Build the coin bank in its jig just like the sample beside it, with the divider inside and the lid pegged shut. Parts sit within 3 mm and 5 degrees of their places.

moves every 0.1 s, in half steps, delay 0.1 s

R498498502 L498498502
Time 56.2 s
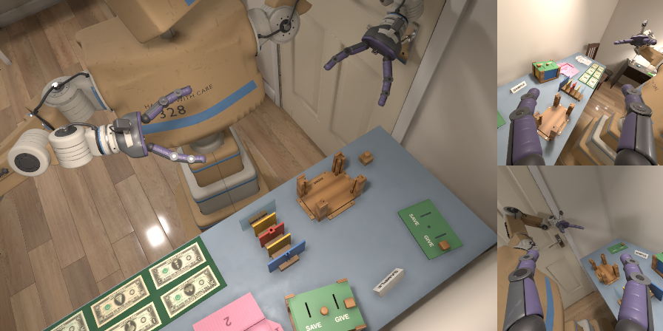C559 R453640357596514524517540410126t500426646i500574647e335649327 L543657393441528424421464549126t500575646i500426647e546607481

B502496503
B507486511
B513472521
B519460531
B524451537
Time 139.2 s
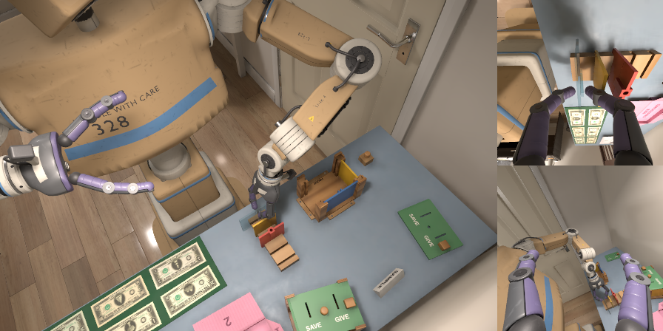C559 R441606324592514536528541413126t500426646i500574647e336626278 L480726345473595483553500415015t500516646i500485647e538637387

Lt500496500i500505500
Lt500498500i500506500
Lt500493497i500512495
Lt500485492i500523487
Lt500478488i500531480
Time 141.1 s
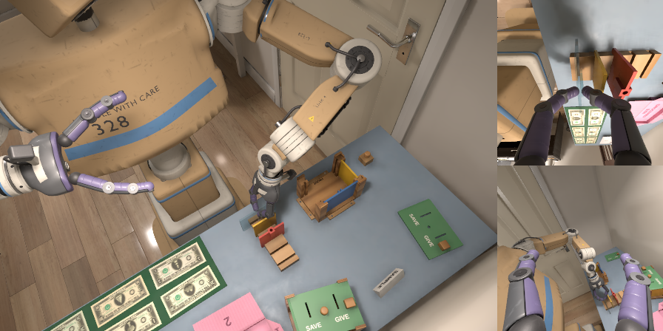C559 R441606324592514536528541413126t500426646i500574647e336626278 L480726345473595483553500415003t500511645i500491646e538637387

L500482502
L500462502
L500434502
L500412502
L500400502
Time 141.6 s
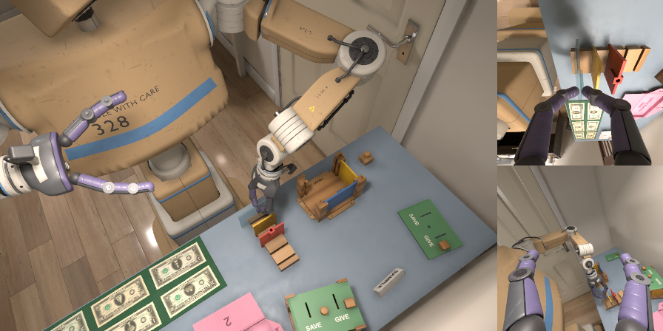C559 R441606324592514536528541413126t500426646i500574647e336626278 L480716345473595483553499415003t500511645i500491646e539632387

L504394504
L530412516
L560436528
L582468535e533472586
L596492541e529488598
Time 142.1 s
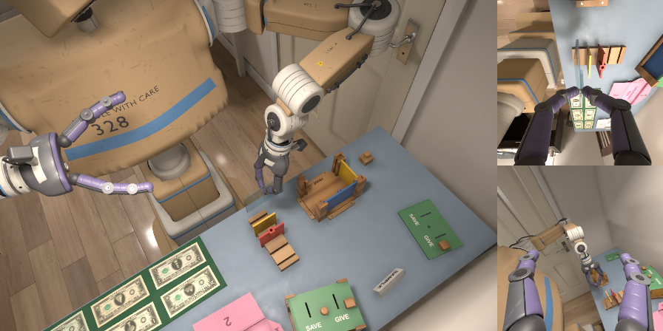C559 R441606324592514536528541413126t500426646i500574647e336626278 L488695349474595483553499415003t500511645i500491646e544618394

L600504543e519494600
L600504541
L598504539
L594504541
L588504539
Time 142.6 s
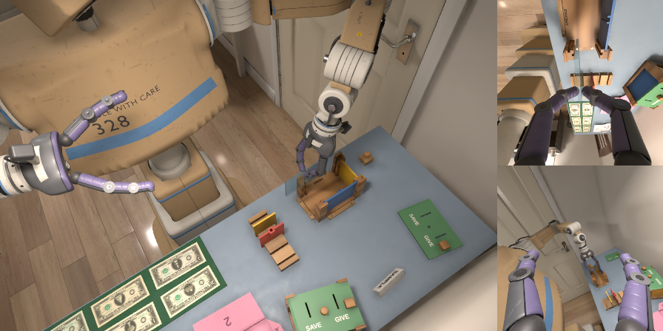C559 R441606324592514536528541413126t500426646i500574647e336626278 L515696360473595483553500415003t500511645i500491646e549616419

L578502533
L558502524
L536500516
L516498508500498500500
hold
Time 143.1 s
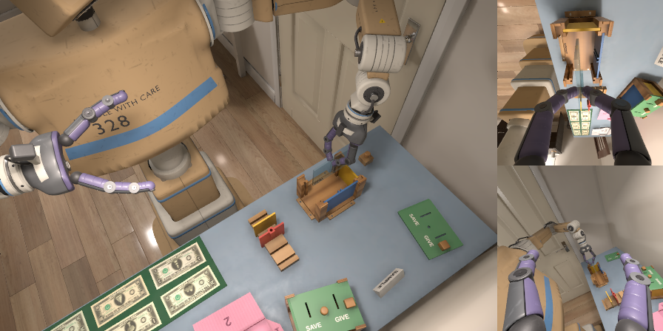C559 R442606324592514536528541413126t500426646i500574647e336626278 L531697366473595483553500415003t500511645i500491646e548616430

L496496500500500498500
hold
hold
hold
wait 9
L496498500504500504500
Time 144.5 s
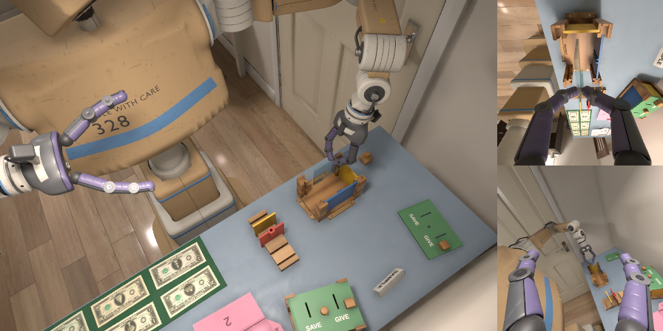C559 R441606324592514536528541413126t500426646i500574647e336626278 L531697366473595483553500415003t500511645i500491646e548616430

L498500500512500506500
L500504498520502512500
L498506496526502516500e505490422
L498508496530502518500e501486408
L500506496530502518500e491480400
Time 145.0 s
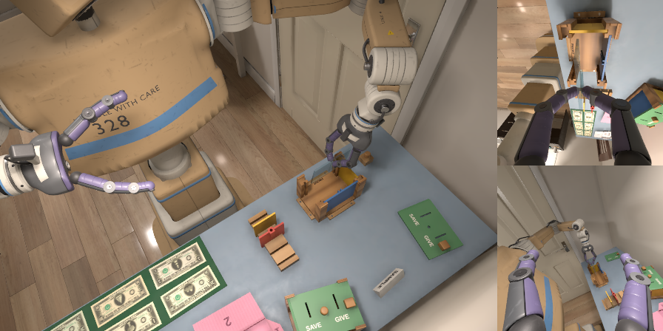C559 R441606324592514536528541413126t500426646i500574647e336626278 L531699366465594496552515416003t500511645i500491646e549615420

L498508498528502518500
L498508500522502514500e483494416
L496512504514502508500e488502444
L496510506506500502500e492502474
L494510508e498506492
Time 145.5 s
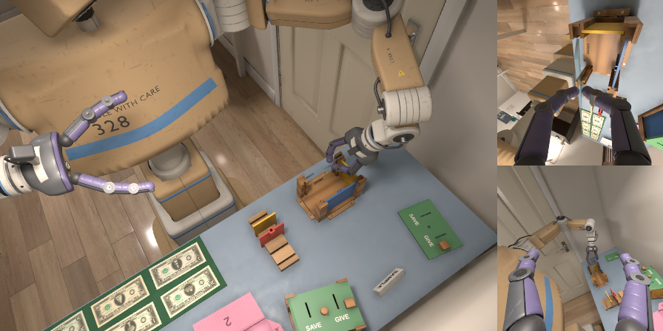C559 R441606324592514536528541413126t500426646i500574647e336626278 L531701366453587515547539421003t500511645i500491646e546613399

L496508506500500500500e498506494
L496508506
L496504504
L496500502
hold
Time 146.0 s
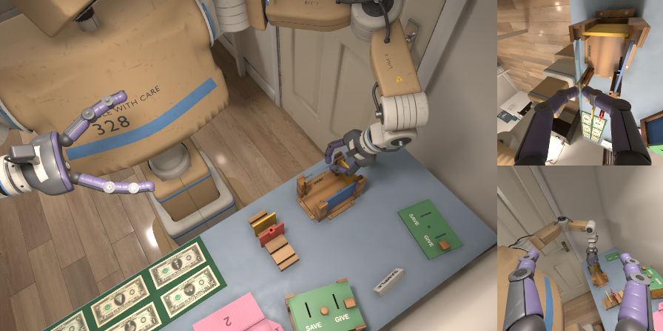C559 R441606324592514536528541413126t500426646i500574647e336626278 L531704367452586517546541421003t500511645i500491646e546614399

hold
L498496502
L500496500
L500496496
L500498496
L500500496498500500500
L500500500494500498500
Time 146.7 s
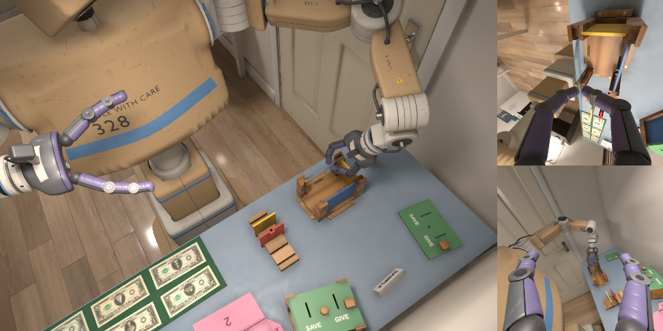C559 R441606324592514536528541413126t500426646i500574647e336626278 L531704367452586517546541421003t500511645i500491646e546614398

L492496512484500490500
L486492524474500484500
L482492528468500480500
L482494530466500480500
L482500528468500482500
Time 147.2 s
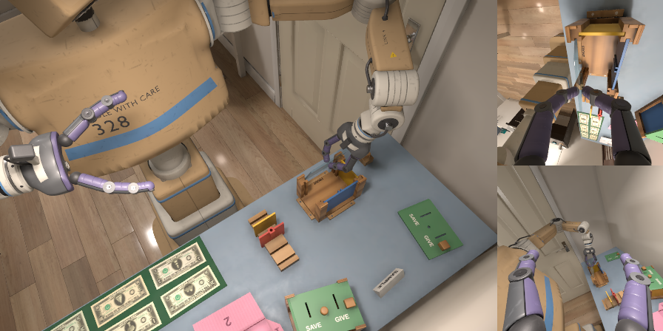C559 R441606324592514536528540413126t500426646i500574647e336626278 L529704369461592502549523416003t500511645i500491646e549614416

L482504524472500484500
L488502514482500490500
L494498506
hold
hold
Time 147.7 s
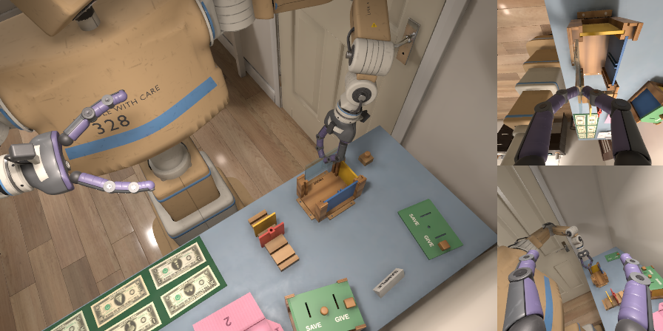C559 R441606324592514536528540413126t500426646i500574647e336626278 L527705374472595484551500414003t500511645i500491646e547616434

L496510502
L496526502
L498544502
L498558502
L498562502
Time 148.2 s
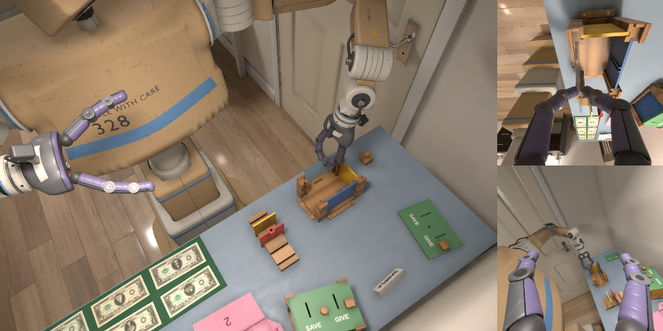C559 R441606324592514536528541413126t500426646i500574647e336626278 L526711374471594484551501414003t500511645i500491646e547618433

L496554502
L496538502
L496522502
L496508502
hold
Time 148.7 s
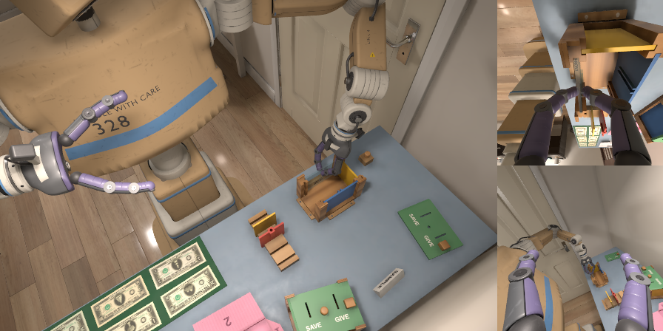C559 R441606324592514536528541413126t500426646i500574647e336626278 L526724374471595484551501414003t500511645i500491646e548622428

hold
Lt500489495i500516492
Lt500501500i500501500
Lt500502500i500498500
Lt500504500i500496500
Lt500505500i500493500
Lt500506500i500493500
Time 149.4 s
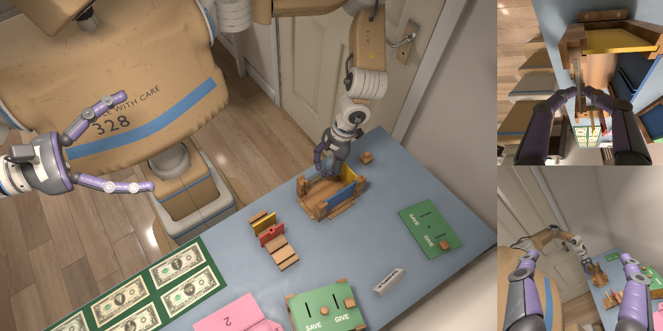C559 R441606324592514536528541413126t500426646i500574647e336626278 L526724374472595484551500414008t500514646i500489647e548623428

Lt500503500i500496500
hold
Lt500499500
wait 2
L498482502t500499500i500503499
L496464500t500492497i500514495
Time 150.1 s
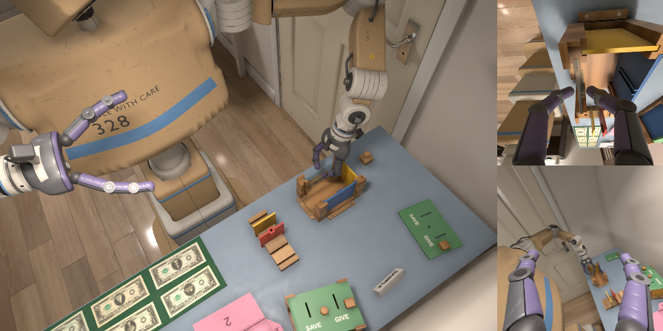C559 R441606324592514536528541413126t500426646i500574647e336626278 L526724374472595484551500414018t500518646i500483647e548623428

L488442492t500498500i500505499
L476434482t500491497i500513495
L452452462t500501501i500499501e506482464
L430478442502498500500t500502502i500494503e507490424
L418494433
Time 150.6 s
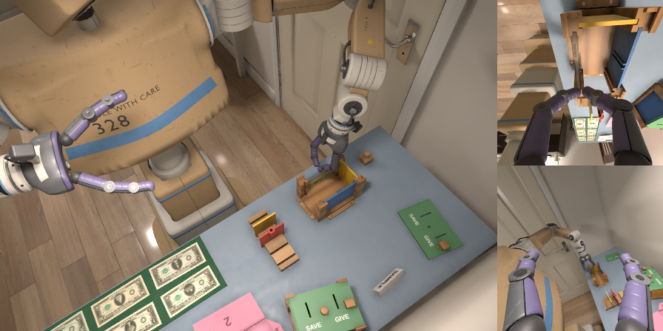C559 R441606324592514536528540413126t500426646i500574647e336626278 L521712370472595483551500414000t500510644i500494643e548618428

L416500433
L414500435498500498500
L418498437i500499500
L418498435
L420502435500498500500e463506394
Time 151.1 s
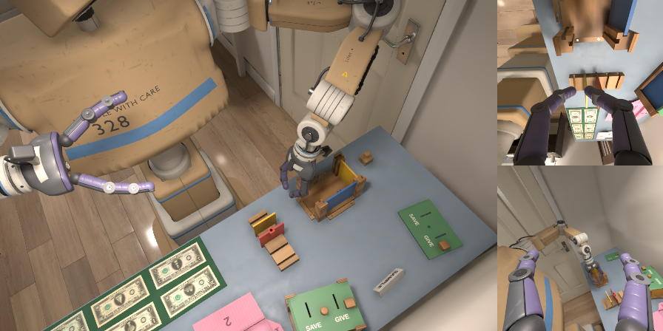C559 R441606324592514536528541413126t500426646i500574647e336626278 L500712352473595484552500414012t500515646i500486647e547620402

L430512444
L444522456
L466526476
L486526492
hold
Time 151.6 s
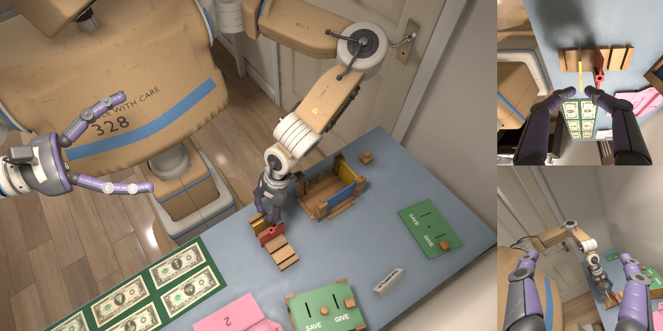C559 R441606324592514536528541413126t500426646i500574647e336626278 L484717338473595484552500415013t500515646i500486647e538624382

L502504504
hold
hold
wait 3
L502498502
hold
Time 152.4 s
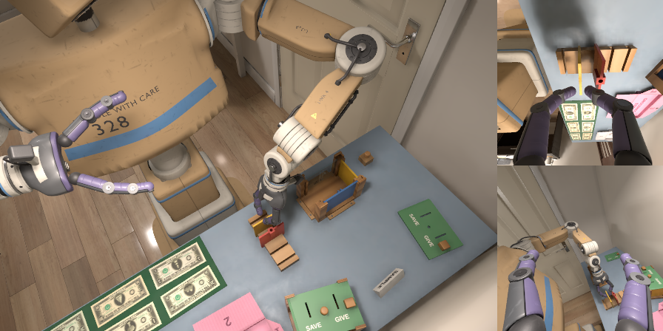C559 R441606324592514536528541413126t500426646i500574647e336626278 L484719338473595484552500415013t500515646i500486647e538626382

hold
hold
L500506504
L500516504
L500522502
L500524502
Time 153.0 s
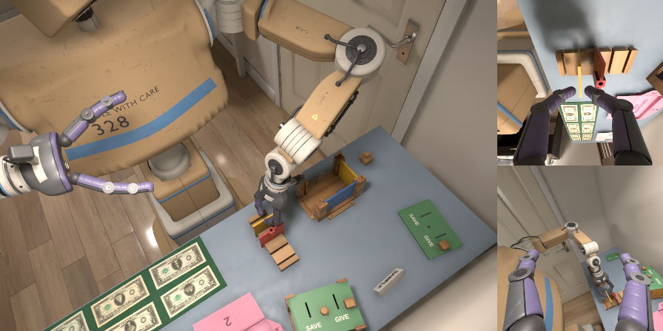C559 R441606324592514536528541413126t500426646i500574647e336626278 L484721338473595484552500415013t500515646i500486647e538627382

L500520502500500498500
L500514502
L500506502
hold
hold
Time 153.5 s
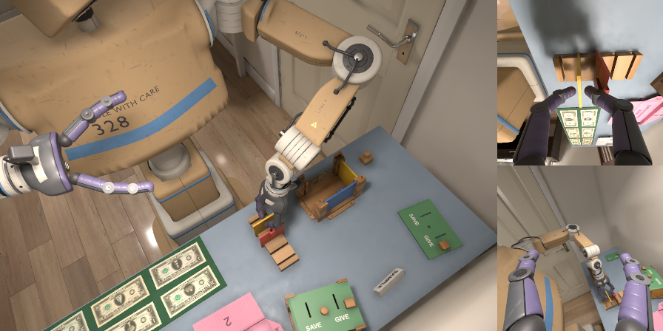C559 R441606324592514536528541413126t500426646i500574647e336626278 L484726338474595484552500415013t500515646i500486647e537630381

hold
Lt500494500i500505500
hold
Lt500494500i500505500
Lt500494500i500506500
Lt500498499i500502499
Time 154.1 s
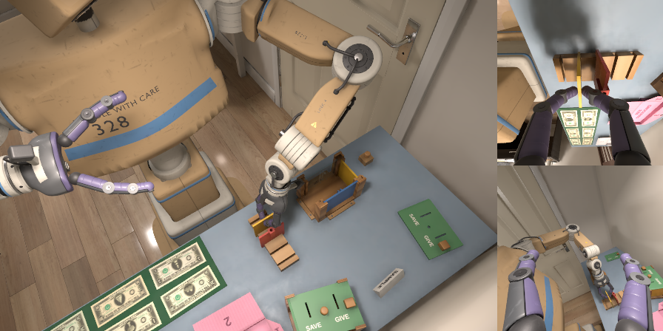C559 R441606324592514536528541413126t500426646i500574647e336626278 L484726338474595484552500415004t500510646i500489647e537630381

Lt500491495i500514493
Lt500484490i500525485
Lt500478487i500532480
Lt500479488i500531481
Lt500480489
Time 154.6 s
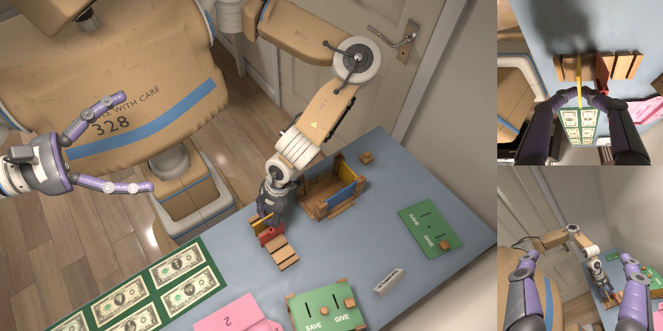C559 R441606324592514536528541413126t500426646i500574647e336626278 L484726338474595484552500415000t500507645i500492646e537630381

hold
hold
L500480500
L500460500
L500434502
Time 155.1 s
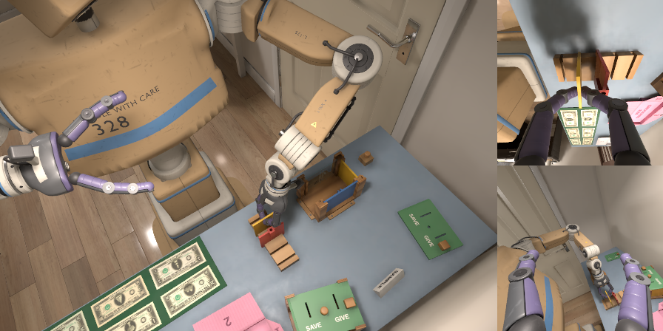C559 R441606324592514536528541413126t500426646i500574647e336626278 L484725338474595484552500415000t500507645i500492646e537630382

L500412504
L500396502500502500500e508426502
L504394504500506500500e510424510
L522412514496524498500
L540438524490546494500
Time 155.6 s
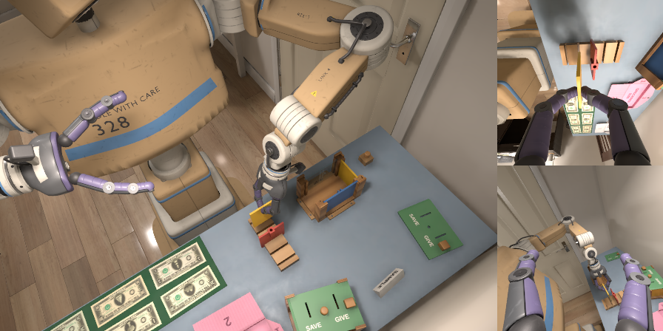C559 R441606324592514536528541413126t500426646i500574647e336626278 L485702338474595484551499414000t500507645i500492646e540615384

L552472530488558494500
L556494532486560496500
L558502532484562498500
L558504534484564500500
L558502532484562500500
